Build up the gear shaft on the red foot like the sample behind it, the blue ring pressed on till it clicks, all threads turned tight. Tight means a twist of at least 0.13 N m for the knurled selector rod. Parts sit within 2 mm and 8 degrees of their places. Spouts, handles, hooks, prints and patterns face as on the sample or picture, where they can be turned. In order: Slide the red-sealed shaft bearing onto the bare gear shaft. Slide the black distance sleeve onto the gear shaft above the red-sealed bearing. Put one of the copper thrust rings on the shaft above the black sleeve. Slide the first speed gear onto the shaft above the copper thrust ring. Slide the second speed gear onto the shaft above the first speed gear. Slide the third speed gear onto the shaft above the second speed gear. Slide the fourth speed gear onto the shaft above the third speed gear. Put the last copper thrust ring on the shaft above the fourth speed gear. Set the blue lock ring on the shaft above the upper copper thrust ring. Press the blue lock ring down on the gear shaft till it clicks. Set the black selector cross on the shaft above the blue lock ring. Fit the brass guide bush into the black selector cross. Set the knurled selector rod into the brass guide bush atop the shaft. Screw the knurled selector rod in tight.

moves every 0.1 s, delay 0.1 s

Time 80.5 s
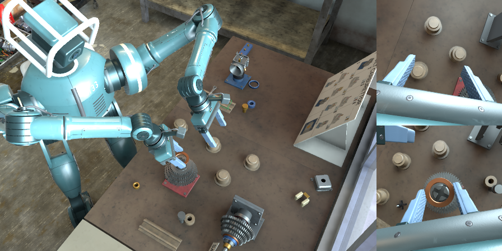C553 R491759410549587508516500401050e392695394 L524758435545588483466499406084e513705518

L519504519501480500500
L518504519501481500500e502505502
L517504519500481500500
L517504519500481500500
L516504519501481500500
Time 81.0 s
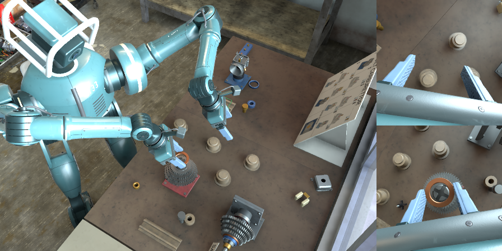C553 R491759410550586508516500401050e392695394 L534760445547589500501499400084e513708520

L515504520501481500500
L514504521500481500500
L514504521500481500500
L513504521500480500500
L512504521500480500500
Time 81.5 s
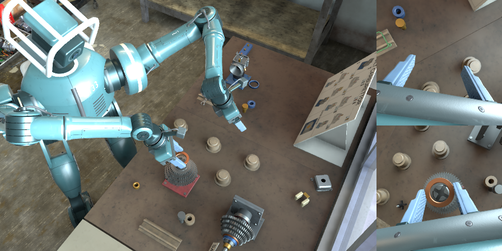C553 R491759410549587508516500401050e392695394 L542762456543589516536499407084e514710522

L511504521500481500500
L511504521500481500500e498498503
L511504521500481500500e495490502
L510503521500481500500e494488502
L509503522500481500500e496494503
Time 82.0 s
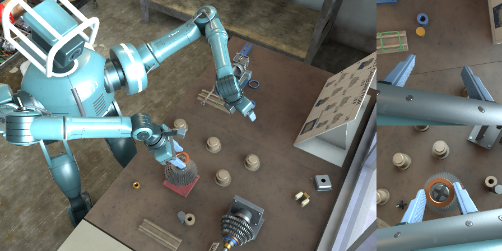C553 R491759410550586508516500401050e392695394 L548765467534589530567499426084e513710524

L509503522500481500500e495492502
L509504522500481500500e494491502
L508503522500481500500e496496503
L508503522499481500500
L508503522499481500500
